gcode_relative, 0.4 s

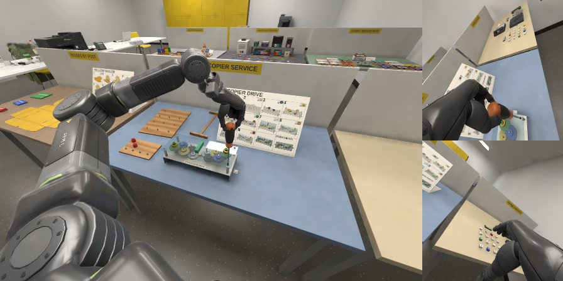R 405 -412 223, 42 2 -91, 91 5 42, 96, tips 15 -12 123, 21 106 124, 4 106 125, -13 107 122, -28 104 102. L 462 264 291, 0 1 -100, -77 63 1, 12, tips 16 -26 124, 16 -61 125, 7 -45 62, -11 -43 56, -22 -42 51. Base. Head 37 38. Camera 79 51 592, 60 47 -64, 60 -80 -2

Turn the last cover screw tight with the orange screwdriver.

T1 G91 G1 X1.1 Y-0.1 Z-0.5
T2 G91 G1 X0.7 Y-2.4 Z2.9 A-0.1 B-0.2 C-22.9 S0.0
